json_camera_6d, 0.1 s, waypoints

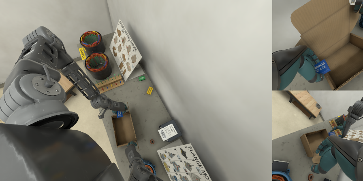R -2 362 673, 34 35 87, -64 -59 49, 42, tips 15 18 124, 21 75 125, 4 75 125, -12 76 121. L -119 157 825, -10 48 87, -98 9 -16, 36, tips 15 -21 124, 21 -73 126, 4 -73 125, -12 -73 122. Base. Head 55 69. Camera 929, 0 -36 -93
{"right": {"position": [-0.002, 0.362, 0.673], "rotation": [-0.686, 0.728, -0.028, -0.644, -0.587, 0.491], "gripper": 0.042, "thumb": [0.015, 0.018, 0.124], "index": [0.021, 0.075, 0.125], "middle": [0.004, 0.075, 0.125], "ring": [-0.012, 0.076, 0.121]}, "left": {"position": [-0.119, 0.157, 0.825], "rotation": [0.157, 0.874, -0.460, -0.983, 0.092, -0.160], "gripper": 0.036, "thumb": [0.015, -0.021, 0.124], "index": [0.021, -0.073, 0.126], "middle": [0.004, -0.073, 0.125], "ring": [-0.012, -0.073, 0.122]}, "base": [0.000, 0.000, 0.000], "head": [0.959, 1.199]}

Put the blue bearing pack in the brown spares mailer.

{"right": {"position": [-0.001, 0.362, 0.673], "rotation": [-0.691, 0.723, -0.031, -0.642, -0.592, 0.488], "gripper": 0.042, "thumb": [0.015, 0.018, 0.124], "index": [0.021, 0.074, 0.125], "middle": [0.004, 0.075, 0.125], "ring": [-0.012, 0.076, 0.121]}, "left": {"position": [-0.084, 0.284, 0.785], "rotation": [0.224, 0.866, -0.447, -0.975, 0.203, -0.095], "gripper": 0.022, "thumb": [0.015, -0.029, 0.123], "index": [0.021, -0.068, 0.125], "middle": [0.004, -0.072, 0.125], "ring": [-0.012, -0.072, 0.122]}, "base": [0.000, 0.000, -0.001], "head": [0.953, 1.199]}
